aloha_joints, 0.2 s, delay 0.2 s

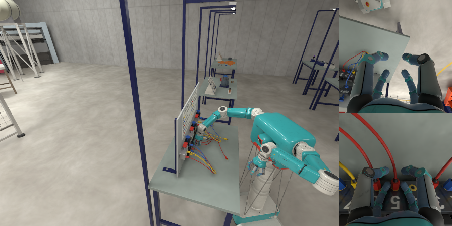R joints 67 54 -81 69 79 -63 14, 580 -374 73, 18 -8 -98, 93 34 14, 38, tips 0 -27 123, 25 0 123, 0 25 123, -25 0 123. L joints 85 82 -64 131 98 -84 13, 378 268 319, 20 -5 -98, -54 83 -15, 44, tips 0 28 123, 29 0 123, 0 -29 123, -29 0 123. Torso joints 482. Base. Camera 1036 989 1230, -11 -87 -48, -99 13 -2
[1.483, 1.425, -1.121, 2.278, 1.718, -1.471, 0.225, 0.35, 0.000, 0.028, 0.123, 0.029, 0.000, 0.123, 0.000, -0.029, 0.123, -0.029, 0.000, 0.123, 1.176, 0.936, -1.410, 1.211, 1.383, -1.107, 0.241, 0.30, 0.000, -0.027, 0.123, 0.025, 0.000, 0.123, 0.000, 0.025, 0.123, -0.025, 0.000, 0.123, 0.482, 0.000, 0.000, 0.000]

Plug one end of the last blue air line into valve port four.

[1.483, 1.426, -1.121, 2.279, 1.718, -1.471, 0.225, 0.35, 0.000, 0.029, 0.123, 0.029, 0.000, 0.123, 0.000, -0.029, 0.123, -0.029, 0.000, 0.123, 1.185, 0.966, -1.408, 1.274, 1.375, -1.127, 0.286, 0.35, 0.000, -0.029, 0.123, 0.028, 0.000, 0.123, 0.000, 0.029, 0.123, -0.030, 0.000, 0.123, 0.482, 0.000, 0.000, 0.000]
